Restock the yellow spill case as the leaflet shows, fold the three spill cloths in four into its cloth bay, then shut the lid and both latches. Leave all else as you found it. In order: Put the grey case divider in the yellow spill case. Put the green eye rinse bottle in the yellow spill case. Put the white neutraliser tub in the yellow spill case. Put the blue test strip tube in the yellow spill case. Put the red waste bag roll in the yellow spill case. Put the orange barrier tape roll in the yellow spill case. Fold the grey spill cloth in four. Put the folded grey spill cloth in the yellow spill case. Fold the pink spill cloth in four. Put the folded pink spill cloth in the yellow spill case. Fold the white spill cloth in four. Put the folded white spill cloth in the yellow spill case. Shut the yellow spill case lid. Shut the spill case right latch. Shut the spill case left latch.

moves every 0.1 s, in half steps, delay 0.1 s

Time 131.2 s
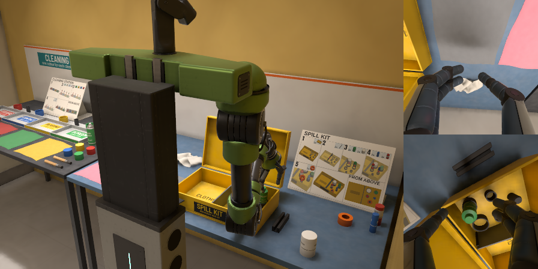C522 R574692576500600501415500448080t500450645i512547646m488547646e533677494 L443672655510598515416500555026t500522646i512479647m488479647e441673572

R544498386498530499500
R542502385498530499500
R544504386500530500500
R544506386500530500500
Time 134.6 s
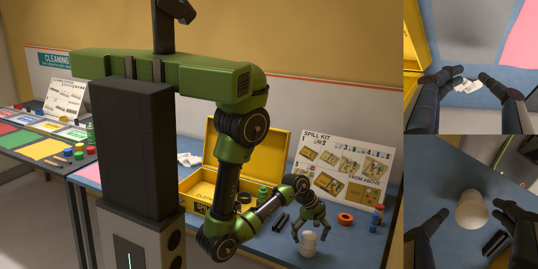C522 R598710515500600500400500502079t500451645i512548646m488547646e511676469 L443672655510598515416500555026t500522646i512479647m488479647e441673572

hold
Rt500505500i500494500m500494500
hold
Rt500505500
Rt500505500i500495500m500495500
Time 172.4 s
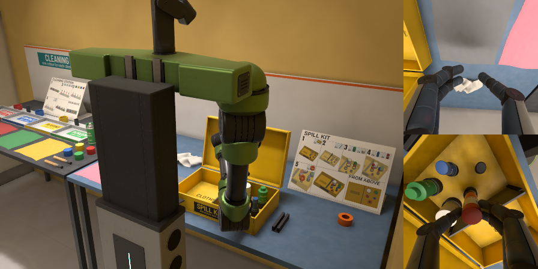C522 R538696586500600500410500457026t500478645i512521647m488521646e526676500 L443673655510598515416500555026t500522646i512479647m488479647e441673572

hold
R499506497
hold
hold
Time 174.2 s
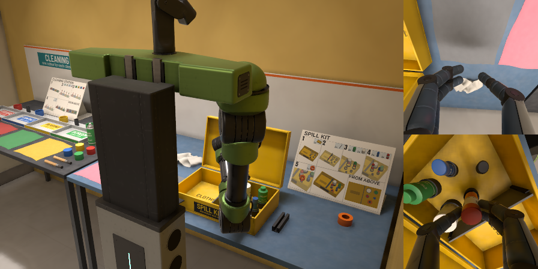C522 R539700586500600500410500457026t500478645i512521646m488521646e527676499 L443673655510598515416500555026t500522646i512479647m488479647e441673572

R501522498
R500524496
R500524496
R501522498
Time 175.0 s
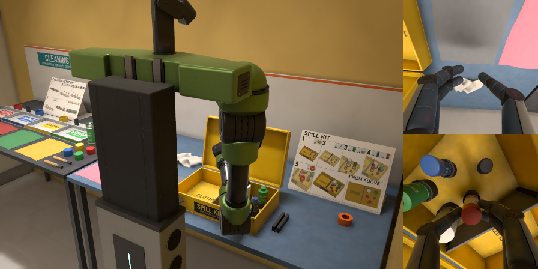C522 R539707586500600500410500457026t500478645i512521646m488521646e527677496 L443673655510598515416500555026t500522646i512479647m488479647e441673572

R499508497
R500508496t500509497i500492498m500493498
Rt500510497i500491498m500492498
R502506497t500512496i500490497m500491497
Ri500489497
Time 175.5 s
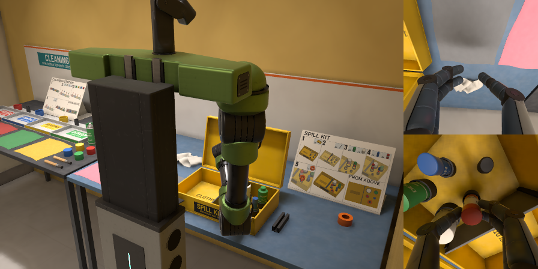C522 R539707586500600500410500457025t500479645i512521646m488521646e527677496 L443673655510598515416500555026t500522646i512479647m488479647e441673572

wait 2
Rt500506498i500495499m500495499
Rt500499500i500499500m500499500
Rt500498500i500501500m500501500
Rt500497500i500503500m500503500
Rt500497500i500504500m500504500
Rt500492500i500509500m500508500
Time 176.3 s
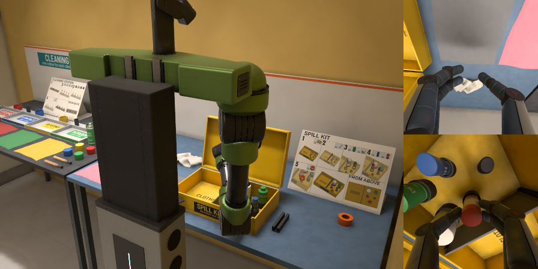C522 R539708586500600500410500457031t500476645i512523646m488524646e527677496 L443673655510598515416500555026t500522646i512479647m488479647e441673572

Rm500508500
Rt500494500
Rm500503501
hold
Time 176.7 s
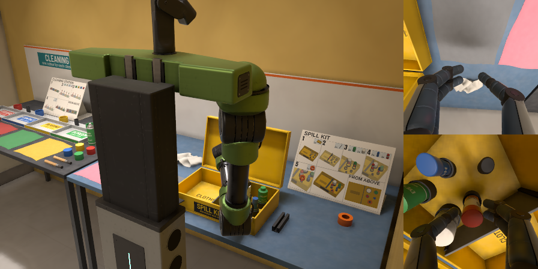C522 R539708586500600500410500457046t500468645i512531647m488532646e527677496 L443673655510598515416500555026t500522646i512479647m488479647e441673572

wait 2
R499488497
R501472498500502500500
R504446498
R510422495
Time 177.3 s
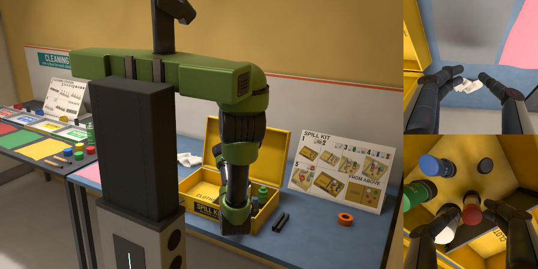C522 R539705586500600500409500458047t500468645i512532646m488532647e527677497 L443673655510598515416500555026t500522646i512479647m488479647e441673572

R527410484500506500500
R547410471500510500500
R575426453500516500500
R598442439500520500500
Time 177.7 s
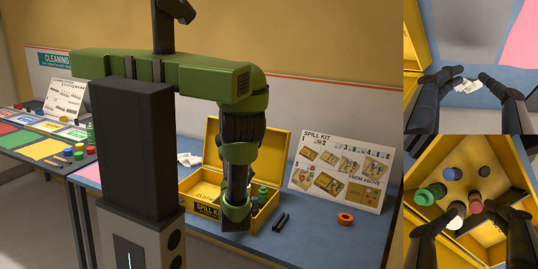C522 R545691583500600500408500462047t500468645i512532646m488532647e528676500 L443673655510598515416500555026t500522646i512479647m488479647e441673572

R612456424500524500500
R617464413500526500500
R613468403500528500500
R607470402500528500500
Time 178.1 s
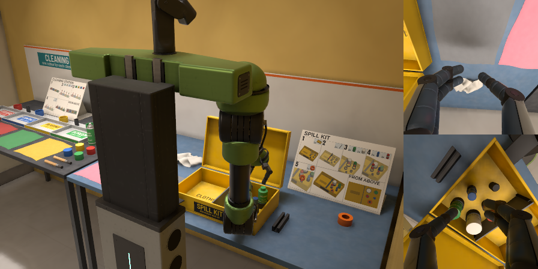C522 R562685571499600501403500474047t500468645i512532646m488532647e531677495 L443673655510598515416500555026t500522646i512479647m488479647e441673572

R594476410503530502500
R581480428508532503500
R565488456514536504500
R554492482521538508500
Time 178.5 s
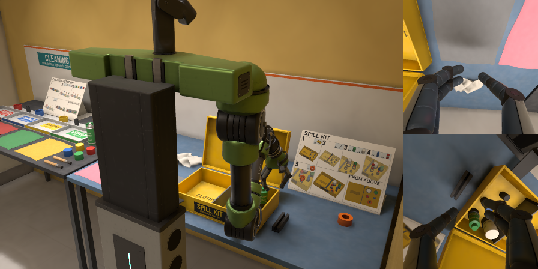C522 R576682559498600505400498491047t500468645i512532646m488532647e532677491 L443672655510598515416500555026t500522646i512479647m488479647e441673572

R545496504527540510500
R540498518529540511500
R539498525530540512500
R541496526530542512500
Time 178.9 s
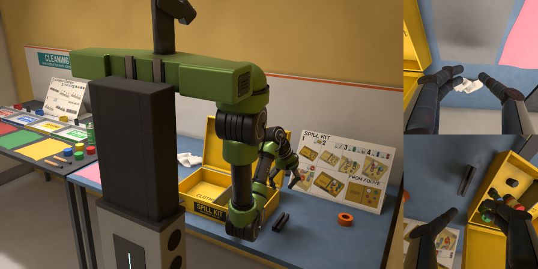C522 R582681562495598520401492511047t500468645i512532646m488532647e534677492 L443673655510598515416500555026t500522646i512479647m488479647e441673572

R543494525531542510500
R547494523531542510500
R549492519531542510500
R550490518532542513500
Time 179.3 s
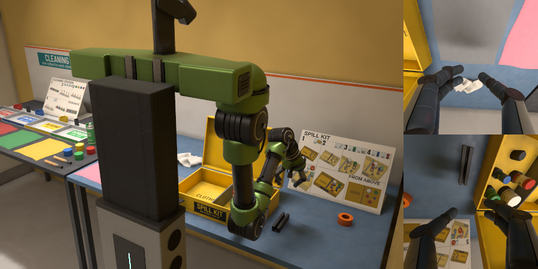C522 R589681566495593537407483531047t500468645i512532646m488532647e537677493 L443673655510598515416500555026t500522646i512479647m488479647e441673572

R551488516530542512500
R553488514530542512500
R555486511530542512500
R555486506529542511500
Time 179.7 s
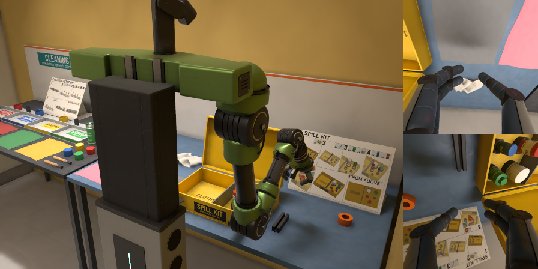C522 R598679569499585552417470547047t500468645i512532646m488532647e539677494 L443673655510598515416500555026t500522646i512479647m488479647e441673572

R540490504521530508500
R523494501
R510496499506508502500
hold
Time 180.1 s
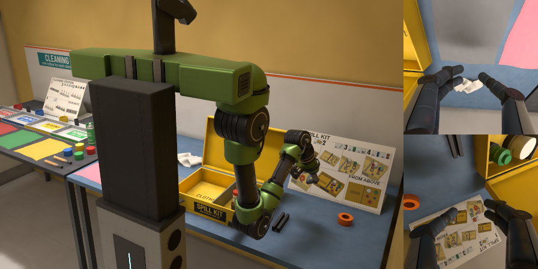C522 R603678570503580560425463555047t500468645i512532646m488532647e541676494 L443672655510598515416500555026t500522646i512479647m488479647e441673572

hold
hold
R517494499510512504500t500495501i500504500m500504500
R536490499517526506500t500487501i500513500m500512500
R553486498524536510500t500484500i500515500m500515500
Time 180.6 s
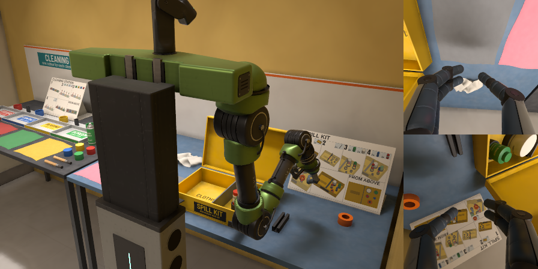C522 R604677570505579561427461556051t500466645i512533646m488534647e541676494 L443673655510598515416500555026t500522646i512479647m488479647e441673572

R561484496528542513500t500488500
R561482496528542513500
R559484497528544513500i500503500
R553484503529544514500
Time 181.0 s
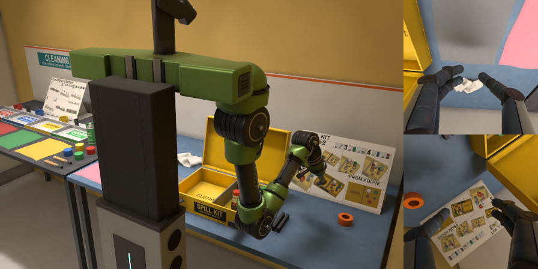C522 R613675570514570570443448564078t500452646i512546647m488547647e544676495 L443672655510598515416500555026t500522646i512479647m488479647e441673572

R547486508529544514500
R542488512528544515500
R539490513527542517500
R537492512527542517500
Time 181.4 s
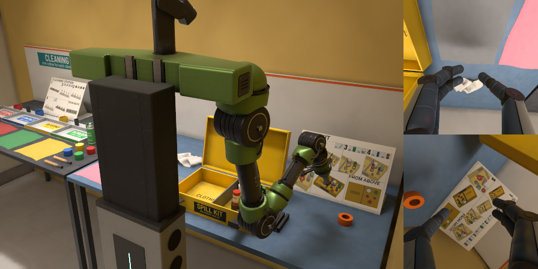C522 R621672572526561575463434566078t500452646i512547647m488547647e546675495 L443672655510598515416500555026t500522646i512479647m488479647e441673572

R537494509527544517500
R537494509524544518500
R536496506524544518500
R536496504523544519500
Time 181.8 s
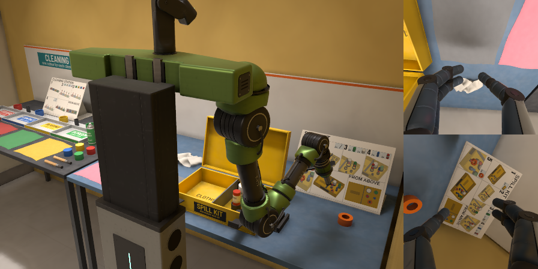C522 R627671574538553576485423562078t500452646i512547647m488547647e548675497 L443672655510598515416500555026t500522646i512479647m488479647e441673572

R538498500523544519500
R536500499523544519500
R535502496523544519500
R534502495522544518500
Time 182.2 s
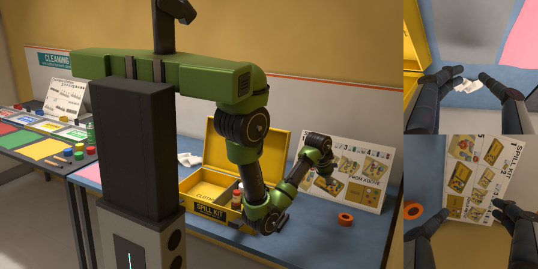C522 R634671574550549571507415553078t500452646i512547647m488547647e549674498 L443672655510598515416500555026t500522646i512479647m488479647e441673572

R533504492520546520500
R532506490520546520500
R529508488519546522500
R528510485519544522500
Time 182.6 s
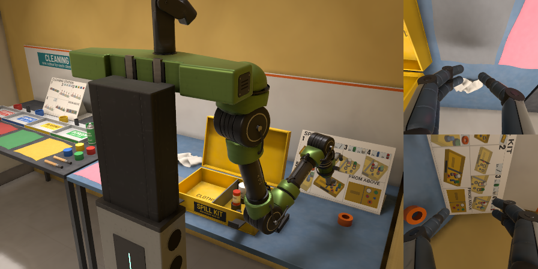C522 R639672573562547563528412539078t500452646i512547647m488547647e551673499 L443672655510598515416500555026t500522646i512479647m488479647e441673572

R527510484519544522500
R525512483518546521500
R523512482517546522500
R522514481517546522500
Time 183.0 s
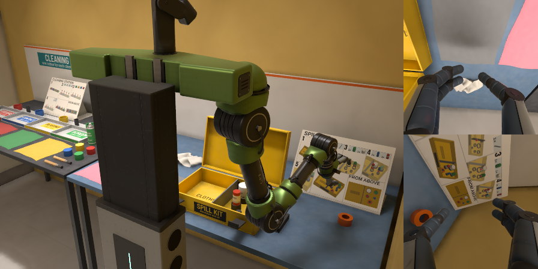C522 R644674571570549552545413521078t500452646i512547647m488547647e553673500 L443672655510598515416500555026t500522646i512479647m488479647e441673572

R520516480517544522500
R519520481516544524500
R519522481516544524500
R520526484516544527500
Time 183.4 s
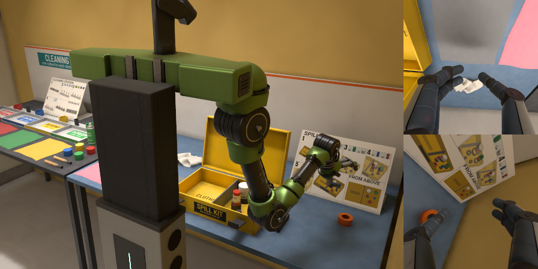C522 R647677568575554538558419501078t500452646i512547647m488547647e555672501 L443672655510598515416500555026t500522646i512479647m488479647e441673572

R523532486515542528500
R524536489516542531500
R524538489516540531500
R523538491516540531500
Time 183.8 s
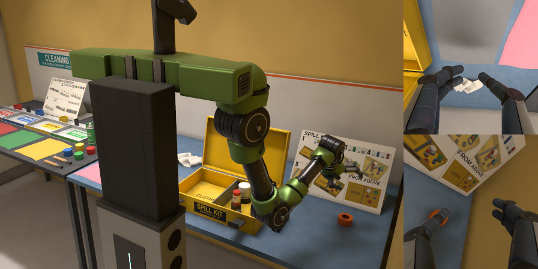C522 R651682566573563526568429480078t500452646i512547647m488547647e559670502 L443672655510598515416500555026t500522646i512479647m488479647e441673572

R521540489513540532500
R518538490513540532500
R515538488513540532500
R510538488512540534500
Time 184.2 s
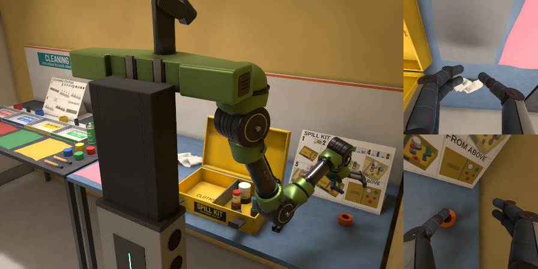C522 R654689564566573516572444460079t500452646i512547647m488547647e563668504 L443672655510598515416500555026t500522646i512479647m488479647e441673572

R509536489512540534500
R506534490511540535500
R504532490511540535500
R501530491511540535500
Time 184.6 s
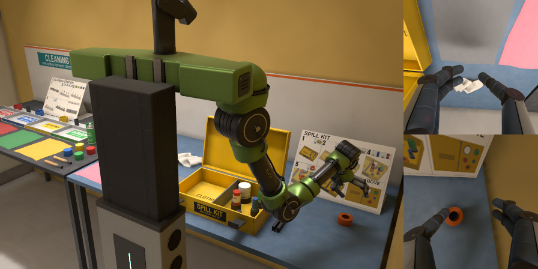C522 R655695563554584507570460441079t500452646i512547647m488547647e568666505 L443672655510598515416500555026t500522646i512479647m488479647e441673572

R498528492509540534500
R496526491509538534500
R494524491508538536500
R493522493508538536500
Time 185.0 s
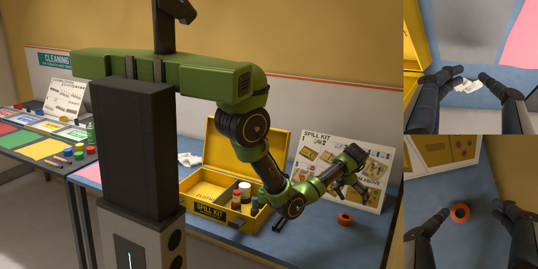C522 R655700561539592502562476425079t500452646i512547647m488547647e572663505 L443672655510598515416500555026t500522646i512479647m488479647e441673572

R490520494507538538500
R490518494505538536500
R489514495505538536500
R486512496505534534500
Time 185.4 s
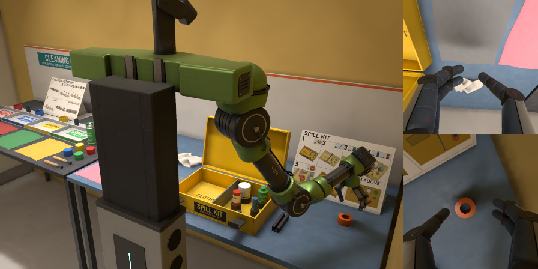C522 R653704560520598499549489413079t500452646i512547647m488547647e576661506 L443672655510598515416500555026t500522646i512479647m488479647e441673572

R488508497504530531500
R489506498504524524500
R492502497503516518500
R494500498503510511500
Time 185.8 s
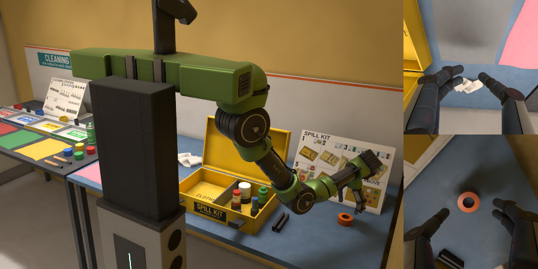C522 R651705560503600499535498406079t500452646i512547647m488547647e579659506 L443672655510598515416500555026t500522646i512479647m488479647e441673572

hold
hold
R498498499
hold
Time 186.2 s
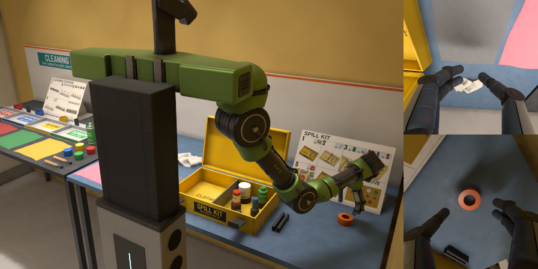C522 R651705560500600500533500405079t500452646i512547647m488547647e579659505 L443672655510598515416500555026t500522646i512479647m488479647e441673572

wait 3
R497498501
hold
hold
R496508500
R494520501
R493536500
R493548503
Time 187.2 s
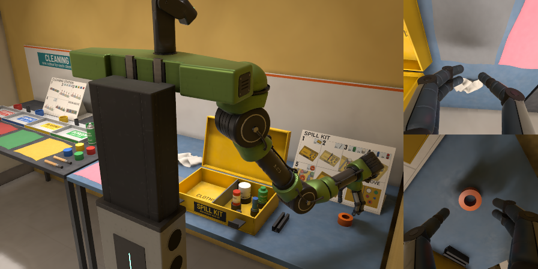C522 R650708561500600500533500405079t500452646i512547647m488547647e579659505 L443672655510598515416500555026t500522646i512479647m488479647e441673572

R494552501
R494550501
R497546501
R498542499
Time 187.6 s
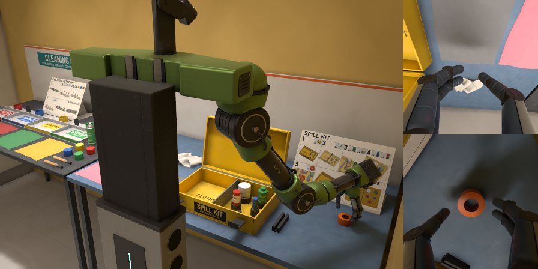C522 R650716561499600500533500405079t500452646i512547647m488547647e578659505 L443672655510598515416500555026t500522646i512479647m488479647e441673572

R498536499
R498528499
hold
R498508499
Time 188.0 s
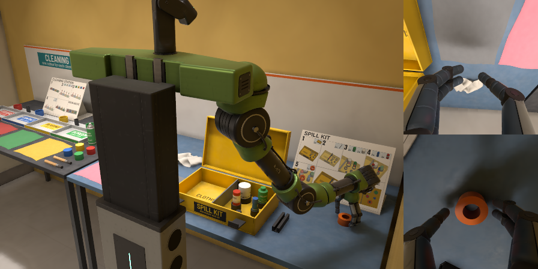C522 R650721561500600500533500405079t500452646i512547647m488547647e579659506 L443672655510598515416500555026t500522646i512479647m488479647e441673572

hold
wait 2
Rt500504500i500496500m500496500
Ri500495500
Rt500504500m500495500
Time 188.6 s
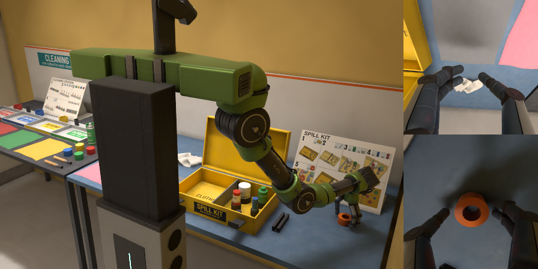C522 R650722561500600500533500405074t500454646i512545647m488545647e579659506 L443672655510598515416500555026t500522646i512479647m488479647e441673572

Rt500505500i500495500m500495500
Ri500495500m500495500
Rt500505500i500495500m500495500
Rt500505500i500495500m500495500
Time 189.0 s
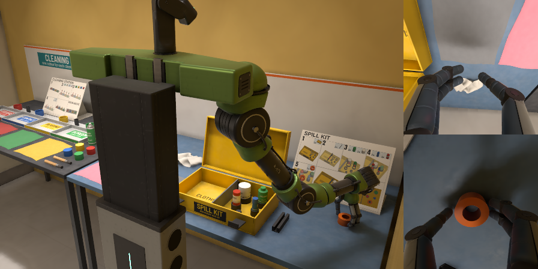C522 R650722561500600500533500405064t500459646i512540647m488540647e579659506 L443672655510598515416500555026t500522646i512479647m488479647e441673572

Rt500505500i500495500m500495500
Rt500505500i500495500m500495500
Rt500505500i500495500m500495500
Rt500505500i500495500m500495500
Rt500501500i500499500m500499500
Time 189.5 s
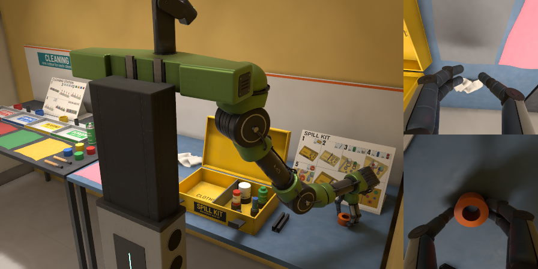C522 R650722561500600500533500405053t500464646i512534647m488534647e579659506 L443672655510598515416500555026t500522646i512479647m488479647e441673572

Rt500505499i500496499m500496499
Rt500511497i500493498m500492498
Rt500515497i500490498m500489498
Ri500490498
Rt500513497i500489498m500488498
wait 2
R498490499
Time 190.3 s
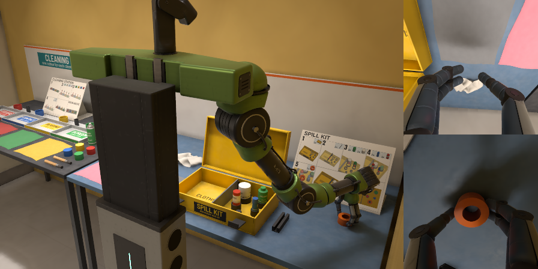C522 R650722561500600500533500405050t500467645i512533646m488534647e579659506 L443672655510598515416500555026t500522646i512479647m488479647e441673572

R498482499
R497468498
R492456497
R478446493
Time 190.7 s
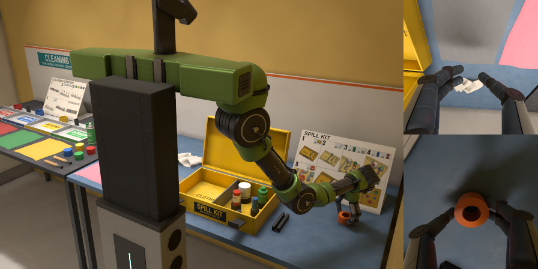C522 R650718561500600500533500405050t500467645i512533646m488534647e578660505 L443672655510598515416500555026t500522646i512479647m488479647e441673572

R460442492500498500500
R434446484
R411452480500496500500
R391458474
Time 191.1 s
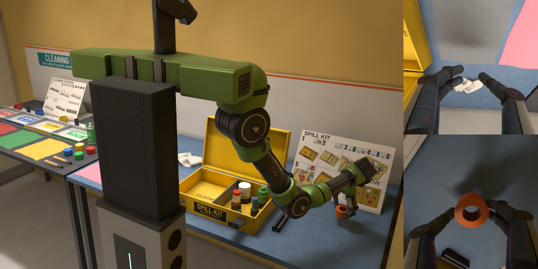C522 R642710559500600500533500406050t500467645i512533646m488534647e571664503 L443672655510598515416500555026t500522646i512479647m488479647e441673572

R379462474500496500500
R373462472
R372464471499496502500
R372464471499496502500
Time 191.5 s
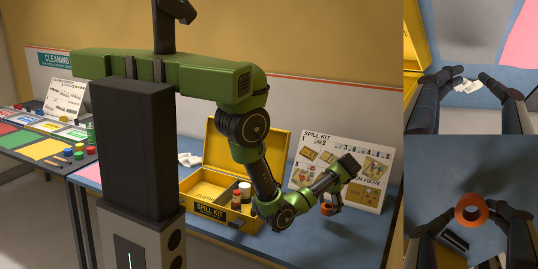C522 R623704555501600501535500406050t500467645i512533646m488534647e557672497 L443672655510598515416500554026t500522646i512479647m488479647e441673572

R373466472499494502500
R372470474499492502500
R370472477499490502500
R369478479499488502500
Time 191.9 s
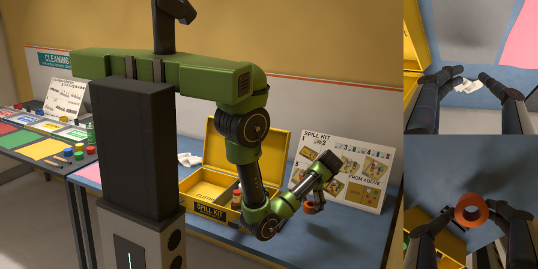C522 R604699551501600500539500408050t500467645i512533646m488534647e544676491 L443672655510598515416500555026t500522646i512479647m488479647e441673572

R369480483499486502500
R368482485499482502500
R368484488501482503500
R368486495502478501500
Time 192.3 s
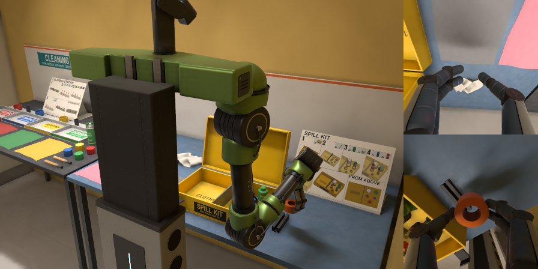C522 R583696549501600500546499411050t500467645i512533646m488534647e532678484 L443672655510598515416500555026t500522646i512479647m488479647e441673572

R372490504502476501500
R376492521500472500500
R379496535499470502500
R382498549499466502500
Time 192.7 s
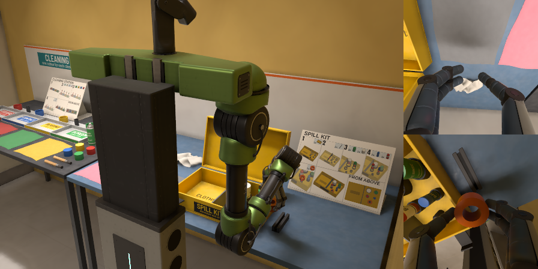C522 R564695552501600500558499418050t500467645i512533646m488534647e525678477 L443672655510598515416500554026t500522646i512479647m488479647e441673572

R386500558501464503500
R391502561501464503500
R396506560501466503500
R414516550502472501500
